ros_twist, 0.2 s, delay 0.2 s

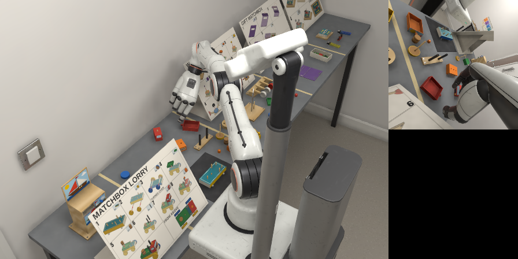R 612 -369 80, 36 14 -92, -44 90 -4, 39, tips 21 24 177, 21 109 178, 9 62 106, -14 57 94, -31 55 84. Base. Camera -308 801 1279, 44 -61 -66, -82 -57 -2

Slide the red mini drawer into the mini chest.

twist: {linear: {x: -0.033, y: -0.003, z: -0.094}, angular: {x: 0.00, y: 0.00, z: 0.00}}
gripper: {position: 0.039}
thumb: {thumb_x: 0.000, thumb_y: 0.000, thumb_z: 0.000}
index: {index_x: 0.000, index_y: 0.000, index_z: 0.000}
middle: {middle_x: 0.000, middle_y: 0.000, middle_z: 0.000}
ring: {ring_x: 0.000, ring_y: 0.000, ring_z: 0.000}
little: {little_x: 0.000, little_y: 0.000, little_z: 0.000}
cmd_vel: {linear: {x: 0.000, y: 0.000}, angular: {z: 0.00}}
